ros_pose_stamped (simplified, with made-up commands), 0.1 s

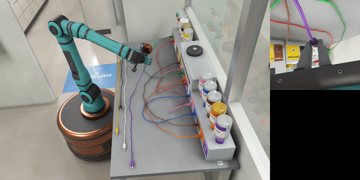R 570 -12 101, 32 66 -68, -90 44 1, 13. Camera 733 -1285 1031, -16 72 -68, 99 12 -11
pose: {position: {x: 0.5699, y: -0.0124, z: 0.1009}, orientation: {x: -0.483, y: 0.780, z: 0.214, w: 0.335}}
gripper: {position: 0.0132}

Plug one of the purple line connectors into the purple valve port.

pose: {position: {x: 0.6407, y: -0.0577, z: 0.1026}, orientation: {x: -0.367, y: 0.841, z: 0.161, w: 0.364}}
gripper: {position: 0.0002}
